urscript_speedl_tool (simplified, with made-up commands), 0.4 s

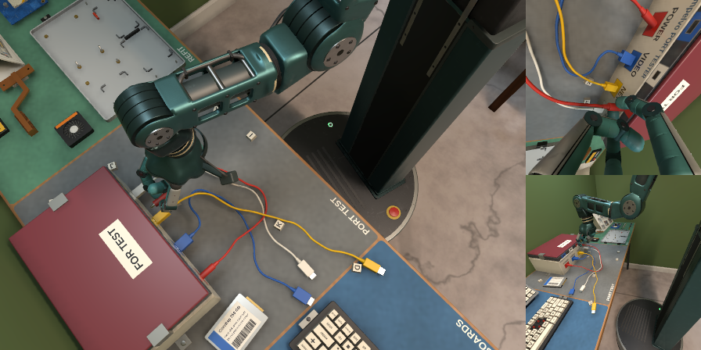R -196 685 215, -37 88 -31, -67 -48 -56, 20, tips 0 29 105, 11 6 153, -11 6 152. Base. Camera 1594, -3 94 35, 100 3 0

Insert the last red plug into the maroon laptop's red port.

speedl(in_tool([0.001, 0.015, 0.011, 0.00, 0.00, 0.00]), a=5)
rq_move(223)
set_thumb([0.000, 0.000, 0.000])
set_index([0.000, 0.000, 0.000])
set_middle([0.000, 0.000, 0.000])
set_base([0.000, 0.000, 0.000])
